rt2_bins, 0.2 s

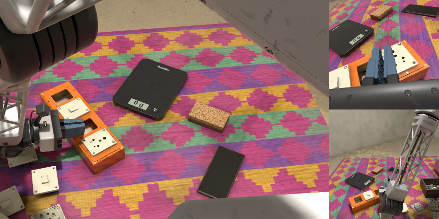R 732 344 113, 20 -97 -16, -98 -20 0, 4. Camera -10 212 1018, 66 -8 -75, -8 -100 3

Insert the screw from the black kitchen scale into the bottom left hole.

0 126 127 120 128 128 128 254
